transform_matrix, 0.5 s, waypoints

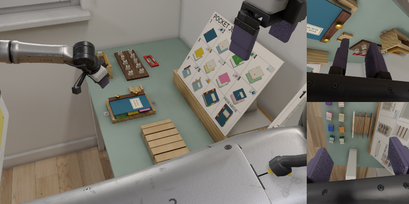R 543 33 543, -2 13 -99, 95 30 2, 94. L 310 599 137, 28 36 -89, -51 84 18, 30. Base. Camera 232 -345 768, 23 75 -62, 96 -30 0
right matrix: -0.302 0.953 -0.023 0.543 0.944 0.302 0.133 0.033 0.134 0.019 -0.991 0.543; gripper: 0.094
left matrix: -0.812 -0.511 0.282 0.310 -0.402 0.840 0.365 0.599 -0.423 0.183 -0.887 0.137; gripper: 0.030
base: 0.000 0.000 0.000

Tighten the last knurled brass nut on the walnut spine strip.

right matrix: -0.302 0.953 -0.022 0.544 0.944 0.302 0.133 0.033 0.133 0.019 -0.991 0.543
left matrix: -0.774 -0.532 0.344 0.272 -0.357 0.815 0.458 0.599 -0.523 0.232 -0.820 0.151
